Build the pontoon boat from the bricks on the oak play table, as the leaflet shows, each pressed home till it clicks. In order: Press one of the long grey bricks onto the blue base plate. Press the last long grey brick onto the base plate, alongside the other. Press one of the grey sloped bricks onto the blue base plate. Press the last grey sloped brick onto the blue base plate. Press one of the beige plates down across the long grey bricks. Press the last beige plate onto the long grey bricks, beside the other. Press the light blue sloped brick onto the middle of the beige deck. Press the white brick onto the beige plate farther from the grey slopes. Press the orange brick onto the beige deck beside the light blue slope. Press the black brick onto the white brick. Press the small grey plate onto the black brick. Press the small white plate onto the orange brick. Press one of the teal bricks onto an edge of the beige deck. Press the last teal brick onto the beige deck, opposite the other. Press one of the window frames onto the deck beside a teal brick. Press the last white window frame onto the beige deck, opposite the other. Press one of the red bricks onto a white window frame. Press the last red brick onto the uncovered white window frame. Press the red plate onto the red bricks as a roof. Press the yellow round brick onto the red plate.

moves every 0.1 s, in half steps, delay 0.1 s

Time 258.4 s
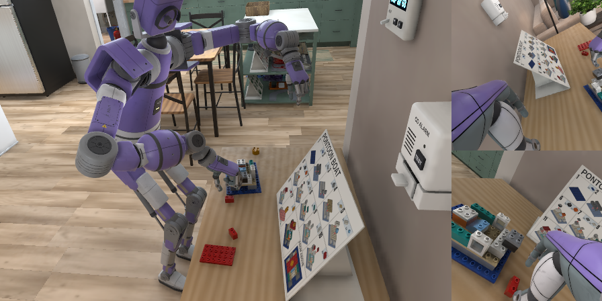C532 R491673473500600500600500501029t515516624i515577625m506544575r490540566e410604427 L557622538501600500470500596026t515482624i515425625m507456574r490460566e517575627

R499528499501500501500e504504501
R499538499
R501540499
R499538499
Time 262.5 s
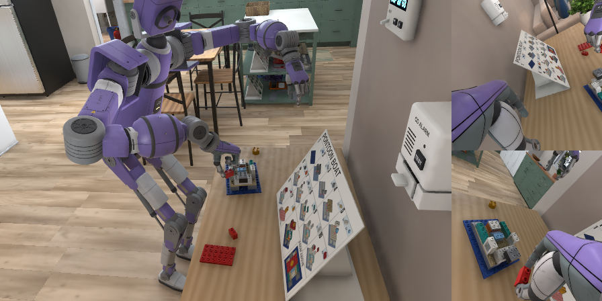C532 R491654473504600495579500561014t515527624i515568625m506545563r490542556e408591423 L556622538501600500470500596026t515482624i515425625m507456574r490460566e517575627

R511494538501462501500
R517500538503462503500
R523502534502464504500
R528504534500462503500
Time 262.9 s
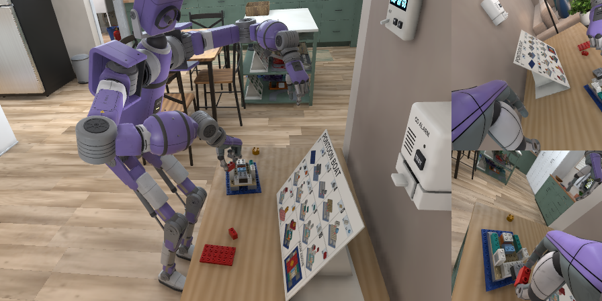C532 R495653481503600497560500580014t515527624i515568625m506545563r490542556e418593424 L556622538501600500470500596026t515482624i515425625m507456574r490460566e517575627

R532506533501462501500
R535508533503462503500
R535508533502464504500
R537510534500464503500
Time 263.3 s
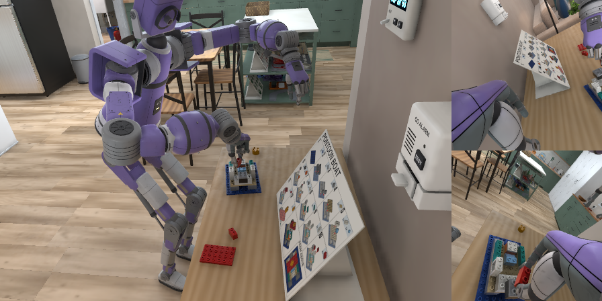C532 R502655488502600499535500593014t515527624i515568625m506545563r490542556e433597428 L557622538501600500470500596026t515482624i515425625m507456574r490460566e517575627

R538510535500462503500e575512531
R540512534500462503500e575510537
R537514531500466503500e569512540
R534522531500468503500e562516541
